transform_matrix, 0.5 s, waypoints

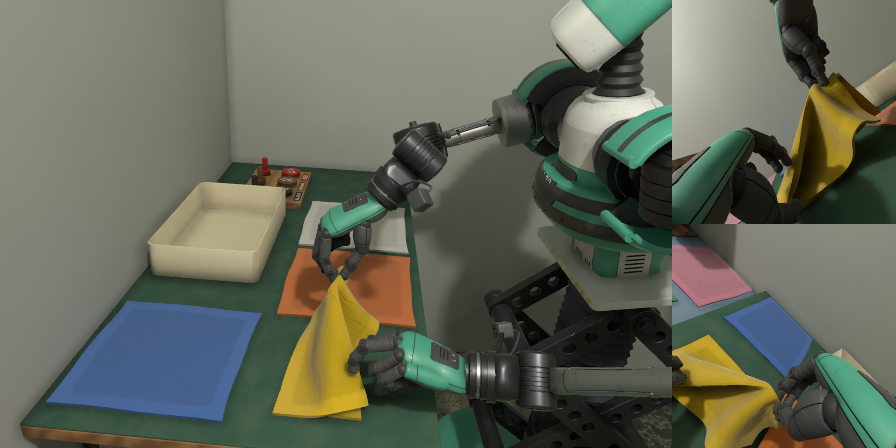R 486 141 132, 2 -1 -100, 99 11 2, 0, tips 16 43 122, 22 59 126, 5 58 125, -10 43 56, -22 42 51. L 438 275 45, 71 -16 -68, -68 10 -73, 40, tips 15 -19 124, 24 -74 125, 6 -74 125, -10 -40 66, -21 -39 60. Base. Camera 497 837 557, 0 -90 -44, -100 -2 4
right matrix: -0.107 0.994 0.019 0.486 0.994 0.107 -0.014 0.141 -0.016 0.017 -1.000 0.132; gripper: 0.000; thumb: 0.016 0.043 0.122; index: 0.022 0.059 0.126; middle: 0.005 0.058 0.125; ring: -0.010 0.043 0.056; little: -0.022 0.042 0.051
left matrix: -0.182 -0.675 0.715 0.438 -0.983 0.098 -0.158 0.275 0.036 -0.731 -0.681 0.045; gripper: 0.040; thumb: 0.015 -0.019 0.124; index: 0.024 -0.074 0.125; middle: 0.006 -0.074 0.125; ring: -0.010 -0.040 0.066; little: -0.021 -0.039 0.060
base: 0.000 0.000 0.000

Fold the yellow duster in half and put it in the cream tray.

right matrix: -0.101 0.995 0.019 0.486 0.995 0.101 -0.008 0.141 -0.009 0.018 -1.000 0.133; thumb: 0.019 0.068 0.110; index: 0.020 0.042 0.118; middle: 0.005 0.045 0.117; little: -0.021 0.041 0.051
left matrix: -0.117 -0.668 0.735 0.444 -0.970 -0.082 -0.229 0.275 0.213 -0.740 -0.638 0.045; little: -0.021 -0.039 0.059
